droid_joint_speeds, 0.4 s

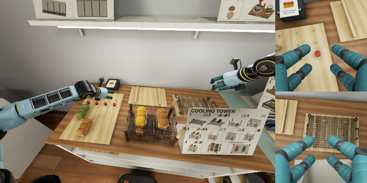R joints 126 74 -118 101 -92 65 -68, 562 -383 1190, 53 4 -85, 8 -100 0, 20, tips 18 -18 131, 19 18 131, -19 18 131, -19 -18 131. L joints 64 69 -74 115 -128 54 -47, 560 260 1054, 63 -12 -77, -19 -98 0, 33, tips 19 24 131, 19 -25 131, -19 -24 131, -19 24 131. Torso joints 810. Base. Head 6 44. Camera 135 8 1514, 71 8 -70, 10 -99 0

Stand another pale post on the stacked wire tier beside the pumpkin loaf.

[0.00, 0.00, 0.00, 0.00, 0.00, 0.00, 0.00, 0.82, 0.000, 0.000, 0.000, 0.000, 0.000, 0.000, 0.000, 0.000, 0.000, 0.000, 0.000, 0.000, -0.06, -0.08, 0.02, -0.74, 0.26, -0.29, -0.43, 0.70, 0.000, 0.000, 0.000, 0.000, 0.000, 0.000, 0.000, 0.000, 0.000, 0.000, 0.000, 0.000, 0.000, 0.000, 0.000, 0.000, 0.00, 0.00]
